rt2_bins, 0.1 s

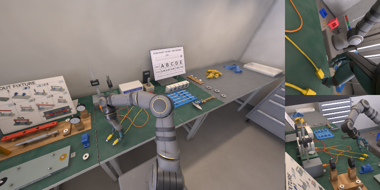R 339 139 58, -15 30 -94, -90 -44 0, 44, tips 13 11 105, 20 67 105, 5 67 105. Base. Camera 18 123 594, 71 -33 -63, -42 -91 0

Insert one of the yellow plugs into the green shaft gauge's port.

0 128 128 125 128 128 128 143 128 128 128 128 128 128 128 128 128 128 128 128
